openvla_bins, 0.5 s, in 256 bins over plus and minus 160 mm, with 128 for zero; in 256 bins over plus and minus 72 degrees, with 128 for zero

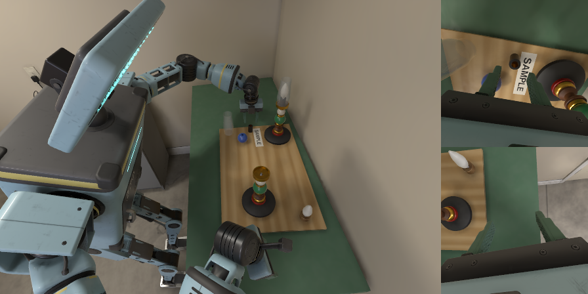R 130 306 582, 47 52 71, 20 72 -66, 76. L 161 -143 1115, 9 67 74, 100 -3 -9, 49. Base. Camera 1598, -8 -67 -74

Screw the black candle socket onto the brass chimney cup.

128 128 128 128 128 128 176 129 126 131 128 127 127 113 128 128 128
